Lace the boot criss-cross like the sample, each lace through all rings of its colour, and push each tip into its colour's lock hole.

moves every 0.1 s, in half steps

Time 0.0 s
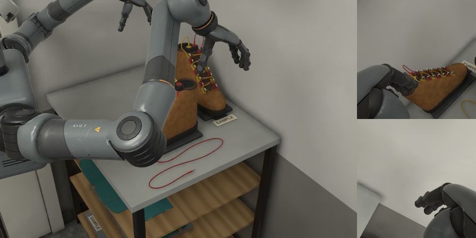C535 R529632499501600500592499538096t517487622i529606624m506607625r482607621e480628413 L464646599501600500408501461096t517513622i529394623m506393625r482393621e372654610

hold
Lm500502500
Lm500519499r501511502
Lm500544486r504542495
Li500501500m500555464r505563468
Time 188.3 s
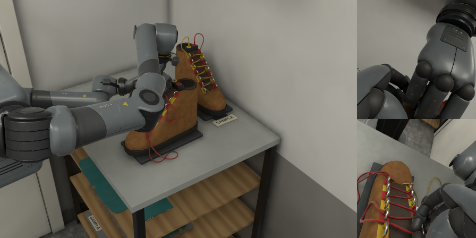C535 R488690556542588520412545487000t517538608i524551610m506544567r487541560e478647467 L487691559579530447439549437000t518462607i524447608m506456571r487460563e347691553

Li500502499m500500497r500500497
Rt502508496m500500497r500501498 Lt500498500i500503499m500500497r500500497
hold
hold
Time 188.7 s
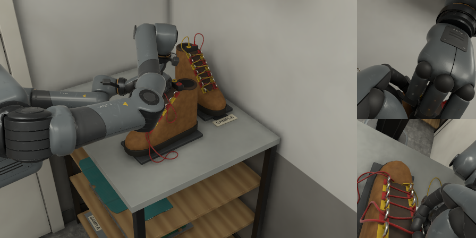C535 R488690556543588520412545487000t517538608i524551610m506545564r487542558e478647467 L487691559579530447439549437000t518462607i524447609m506456568r487460560e347691553

Lt500499500i500501499r500499500
Lt500500499i500500499m500500501r500500501
Lt500501500i500499500
Lt500502500i500498500
Lt500503500i500497500
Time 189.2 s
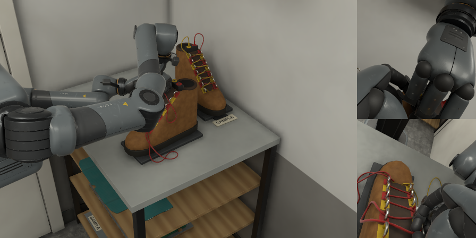C535 R488690556542588520412545487000t517538608i524552610m506544564r487542557e478647467 L487691559579530447439549437000t518463606i525446609m506456568r487460561e347691553

Lt500504500i500497500
Lt500505501i500497500
Lt500505501
hold
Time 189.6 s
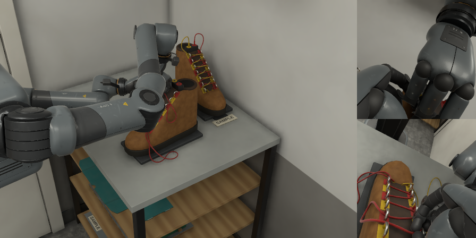C535 R488690556542588520412545487000t517538608i524552610m506544564r487542557e478647467 L487691559579530447439549438002t518468607i525443609m506456568r487460561e347691553

Lt500501500i500499500
Lt500499500i500498500m500500502r500500502
L502502501500500498500t500498500
Lt500494500i500505500m500500506r500500506
Li499505500
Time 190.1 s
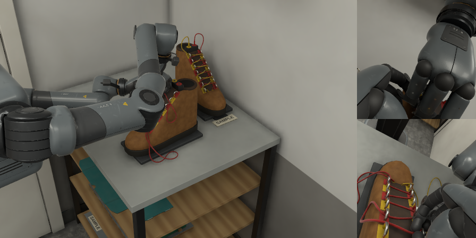C535 R488690556543588520412546487000t517538608i524552610m506544564r487542557e478647467 L487691559579530447440550437003t518468607i525441609m506456570r487460563e348691552

Li500505500r500500503
Lt499497500i500505500
hold
Lt498502500i500501500
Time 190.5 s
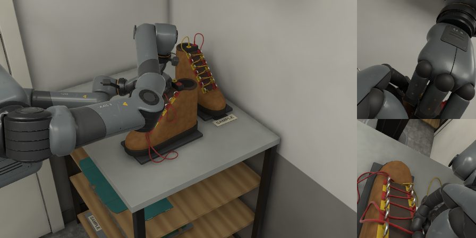C535 R488690556543588520412546487000t517538608i524552610m506544564r487542557e478647467 L487691559580529447440550437000t519464607i524448609m506456575r487460567e348691552

Lt499499499i500502498m500500499r500500499
Lt499496498i500504497m500500497r500500497
Lt500494497i500505496
Li500505497m500500497r500500497
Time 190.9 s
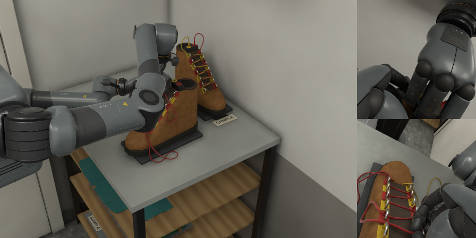C535 R488690556543588520412546487000t517538608i524552610m506544564r487542557e478647467 L487691559580530447440550437000t519463606i524448608m506456572r487460564e348691552

Lt500494498i500506497m500500497r500500497
Lm500500497r500500497
Lm500500497r500500497
Lm500500497r500500497
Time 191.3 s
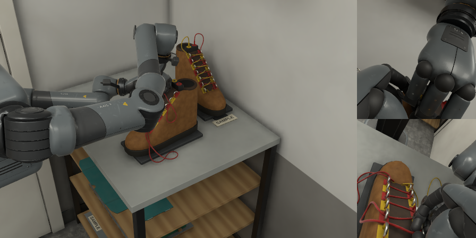C535 R488690556543588520412546487000t517538608i524552610m506544564r487542557e478647467 L487691559580530447440550437000t519463606i524448609m506456569r487460561e348691552

hold
Lm500500497r500499498
hold
Lt500498499i500503498m500500499
Lt500501500i500501500m500500502r500501501
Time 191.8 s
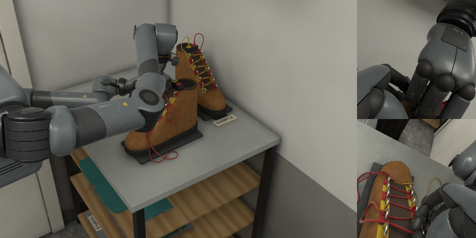C535 R488690556543588520412546487000t517538608i524552610m506544564r487542557e478647467 L487691559580530447440550437000t519463606i524448609m506456565r487459558e348691552

Li500499500
Lt500502500i500498500
Lt500502500i500497500
Lt499503501i500497500
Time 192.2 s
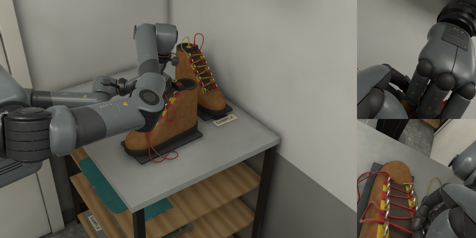C535 R488690556543588520412546487000t517538608i524552610m506544564r487542557e478647467 L487691560580530447440550437000t519464606i525446609m506456567r487460559e348691552

Lt499506501i501493500m500500503r500500503
Lt498507502i501492500m500501505r500500505
Lt498507502i501493500m500500505r500500505
Lt498505501m500500504r500500504
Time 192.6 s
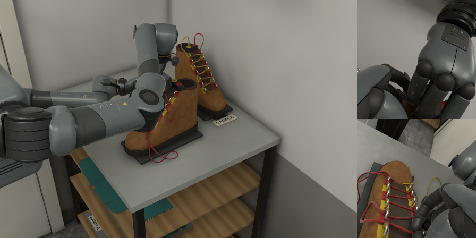C535 R488690556543588520412546487000t517538608i524552610m506544564r487542557e478647467 L487691559580530447440550437007t518471607i525438608m506456572r487460564e348691552

L499502504t499500501i500499501m500500503r500500503
L492504510t500498500i500501500
L479510524500502500500t500494498i499505498m500500499r500499499
L462520540502504501500t501492497i500507497m500500497r500500497
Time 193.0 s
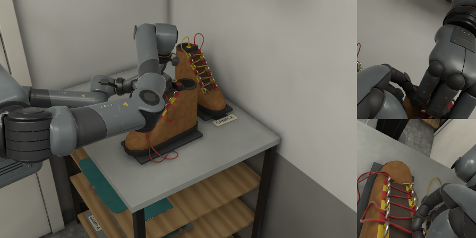C535 R488690556542588520412545487000t517538608i524552610m506544564r487542557e478647467 L484693563579530446439550438003t517468607i525441608m506456574r487460565e346690554

L464520538505502503500r500500497
L480512519t500502501i500498502m500500502r500500502
Lt499503502
hold
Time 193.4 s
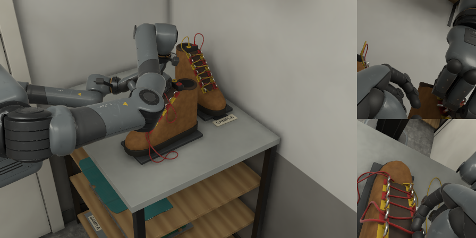C535 R488690556542588520412545487000t517538608i524552610m506544564r487542557e478647467 L480695567578532447438550439002t517467607i525441609m506456574r487460566e342686557

hold
R500502500504498499500 Li500499500
R500502498508492498500
R500502498508490500500
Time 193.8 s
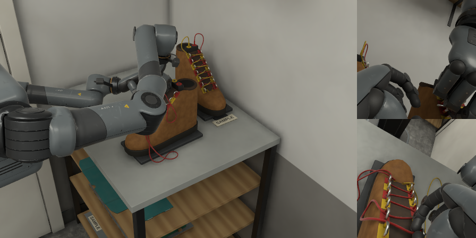C535 R488691556542587525413547485000t517538608i524552610m506544564r487542557e479648465 L480695567578532447438550439003t517468608i525440609m506456575r487460566e342686557

hold
R500502500502500500500
hold
hold
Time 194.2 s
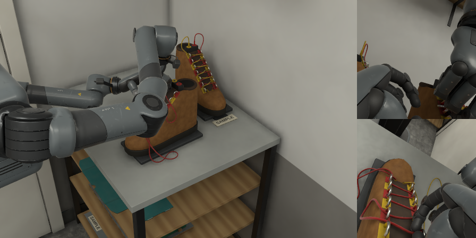C535 R488691556542587527413547485000t517538608i524552610m506544564r487542557e480649464 L480695567578532447438550439003t517468608i525440609m506456575r487460566e342686557

R500500502 L523484478500502500500
L541472457501502498500
L534480463
L516494482
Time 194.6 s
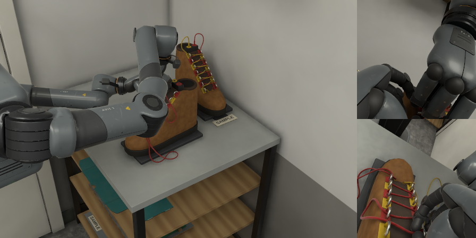C535 R488691556542587527413547485000t517538608i524552610m506544564r487542557e480649464 L486691560578531446438551440003t517468608i525440609m506456575r487460566e347689555

L506498492
L503498495
hold
hold
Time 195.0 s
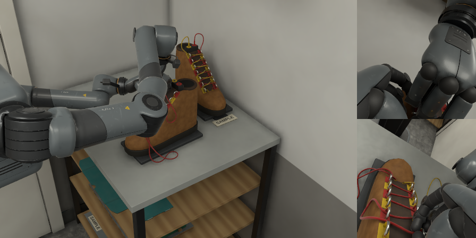C535 R488691556542587527413547485000t517538608i524552610m506544564r487542557e480649464 L487691559578532446438551440003t517467607i525440609m506456575r487460566e348689554

Lt500497500i500503500
Lt500495500i500505500
hold
Lt500497500i500505500
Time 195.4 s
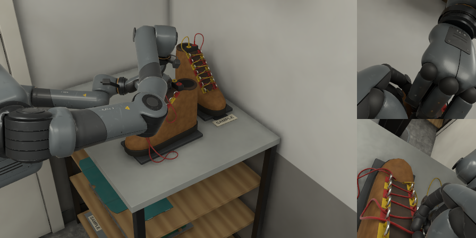C535 R488691556542587527413547485000t517538608i524552610m506544564r487542557e480649464 L487691559578531446438551440000t518464607i525444609m506456575r487460566e348689554

Lt500502500i500505500
Li499505500
Lt500499499i500501499
Lt500495498i500501497m500500497r500500497
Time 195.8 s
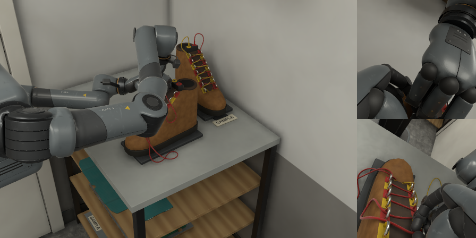C535 R488691556542587527413547485000t517538608i524552610m506544564r487542557e480649464 L487691559578531446438551440000t518464607i524448608m506456575r487460566e348689554

Lt500496498i500500498
Lt500496499i500502499m500500497r500500497
Lt500498500m500500497r500500497
Lm500500497r500500497
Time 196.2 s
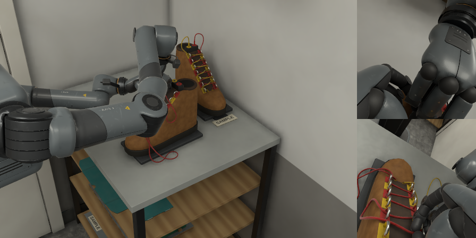C535 R488691556542587527413547485000t517538608i524552610m506544564r487542557e480649464 L487691559578531446438551440000t518463607i524447608m506456570r487459562e348689554

Lm500500497
Lm500500497r500499498
hold
Rr500501499
Rt502505497i500495496m500500502r500500501
Rt501501499i500501498m500500506r500499505
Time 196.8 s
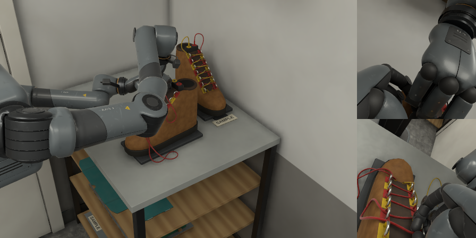C535 R488691556542587527413547485000t517538608i524552610m506544564r486543557e480649464 L487691559578531446438551440000t518463607i524447608m506456567r487458560e348689554

Rt501498500i501505499m500501508r500497508
Rt501497500i501505499m500500506r500498507
Ri500504500m500500505r500499505
Ri500503500m500499503
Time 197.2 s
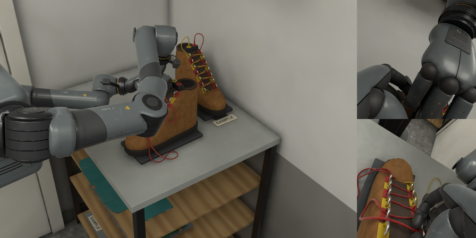C535 R488691556542587527413547485000t518536607i525557608m506544573r487540566e480649464 L487691559578531446438551440000t518462607i524448608m506456567r487458560e348689554

R500498498
R499496494t500497500i501505500
R500490484i500503500 L500500500500498502500
R502484475503500503500i500501500 L498500500502494508500
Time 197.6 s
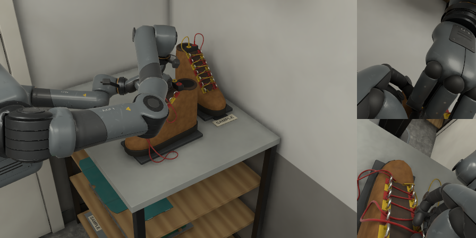C535 R488690555542587527413547485003t518533607i525561609m506544574r487540567e481649462 L487691560578532447438551440000t518462607i524448608m506456567r487458560e347689554

R510482465509504512500 L498498500507482519500
R520482454518512522500 L498496500512470532500
R530486447531518534500e533538406 L498494499518458547500t500498499e513532460
R538490443540522544500 L498494499520448557500t501497499i500503499m500499499r500500499
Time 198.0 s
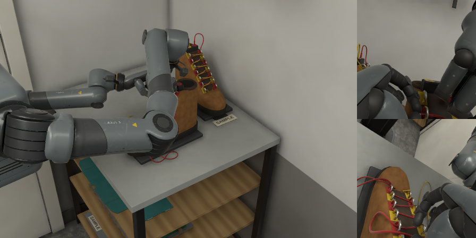C535 R491686546530588536406533498003t518533607i525561608m506544574r487540567e487655448 L486691561577554467441542431000t518462607i524448608m506456567r487458560e348695548

R542492443543524551500 L498494500522444558500t501496498i500504498m500499498r500499498
R541496447546526553500 L498492500522446558500e592496496
R539498449545526551500 L499494502520448557500t501495498i500505497m500500498r500499498e606482503
R536498452542522547500 L500496502519452551500t501494498i500506497
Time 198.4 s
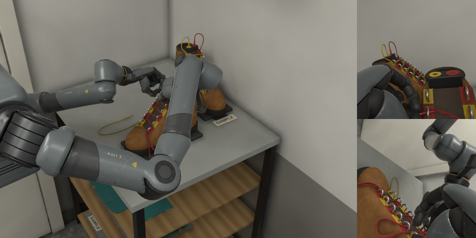C535 R499684535507578562403492521003t518533607i525561608m506544574r487540567e486669425 L485691562552585505458531415000t518462607i524448608m506455565r486457557e366695545

R528498464533518535500 L502496500513466538500
R519500477520512524500 L501496498508480523500t501498499i500503498
R506500490509506512500 L498498500505490511500i500502498m500500502r500501502
R498500500503502503500
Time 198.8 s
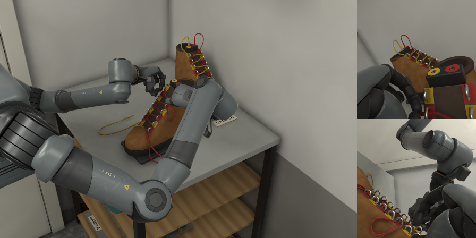C535 R504684529499567574409469527003t518533607i525561608m506544574r487540567e482676417 L484690562533592519468530410000t517461607i524449609m506455564r486457557e378692544

Lt501499500
R500500500 L502500500
Rt500498500i500502500
L500500502r500500501
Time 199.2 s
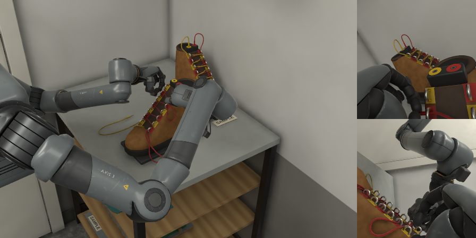C535 R503684529499567574409469527004t518532607i525561608m506544574r487540567e481676417 L484691563533593519468530410000t517461607i524448608m506455566r487458559e378692544

L496500507
L489498513
L484498520498502500500
L474504527492504508500
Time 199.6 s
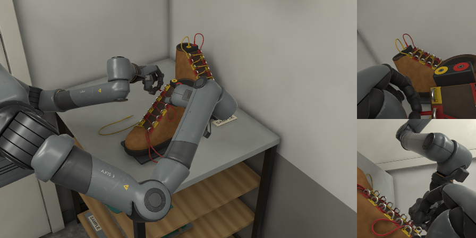C535 R503684529499567574409469527006t518531607i525562609m506544574r487540567e481676417 L482690565532593518468529410000t517461607i524448608m506455566r487458559e376692545

L461510532481506517500
L443520535467512525500e474498519
L428530536456520529500t501498499i500503498
L421534538451530528500r500500499
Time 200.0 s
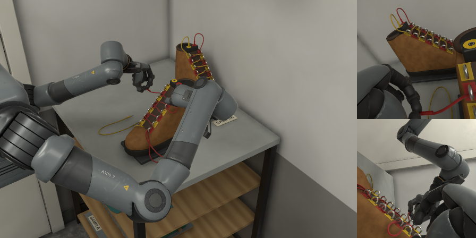C535 R503684529499567574409469527006t518531607i525562609m506544574r487540567e482677417 L469695572517598493456501410000t517461607i524448608m506455566r487458559e370692548

L415536539450538523500
L412538538453544511500
L410540536459550500500m500501501r500500501
L407542539468554487500
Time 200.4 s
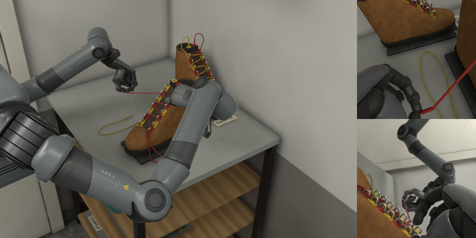C535 R503684529499567574409469527006t518531607i525562609m506544574r487540567e482677417 L450704579499591458431469435000t518461607i524448609m506456566r487458559e358693550

L405544540478554479500t501497499i500504498m500500501
L405548540491552473500i500505497
L405550540503548470500t501496498m500500499r500500499
L405550540518540473500
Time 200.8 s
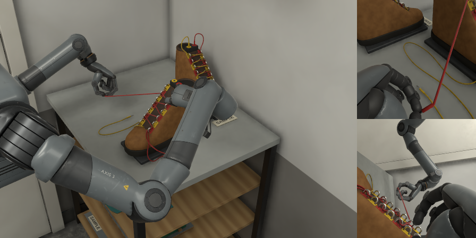C535 R503684529499567574409469527006t518531607i525562609m506544574r487540567e482677417 L429714587497588452407481470000t518462607i524448609m506456567r487458560e342694548

L406548537532530478500t501494497i500506496m500500498r500500498
L408546537544520487500t501496498i500505497m500499498r500499498
L415544531552514495500i500504498e429506445
L439538513547508499500e443508442
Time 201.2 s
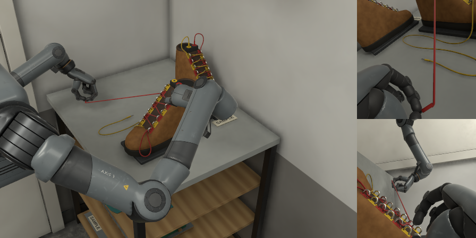C535 R503684529499567574409469527006t518531607i525562609m506544574r487540567e482677417 L409724596501598482401498483000t518462607i524448609m506455564r486457557e326695539

L471532491537502501500t501495498i500505497m500500499
L506522466521500503500i500506497
L532514445509500502500t501497499i500504498
L544512436i500503498
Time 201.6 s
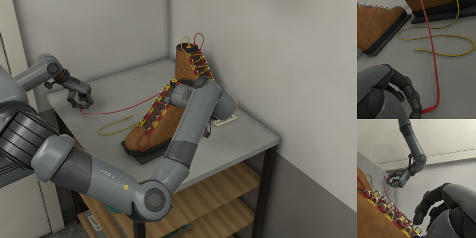C535 R503684529499567574409469527006t518531607i525562609m506544574r487540567e482677417 L408730591500600500401500484000t518461607i524448609m506455564r486457557e320697529

L547512433t500498499m500500501r500501501
L546510433m500500502
L544510436
L538512445m500501502r500500501
